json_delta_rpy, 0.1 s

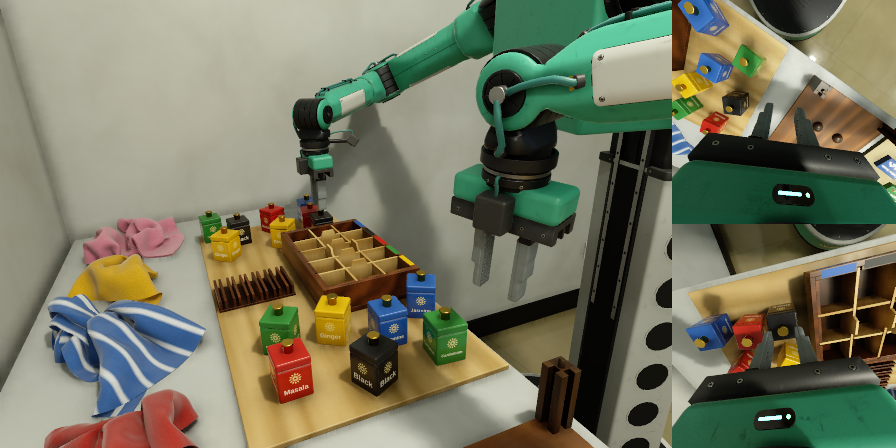R 512 -254 864, 0 0 -100, -26 97 0, 32. L 328 334 945, 1 -10 -100, -61 79 -9, 32. Base. Camera 527 753 1187, -5 -93 -35, -100 7 -6

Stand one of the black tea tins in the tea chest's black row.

{"left": {"position": {"x": 2.2, "y": -11.4, "z": -0.9}, "rotation": {"roll": -0.4, "pitch": 0.3, "yaw": -2.2}}}
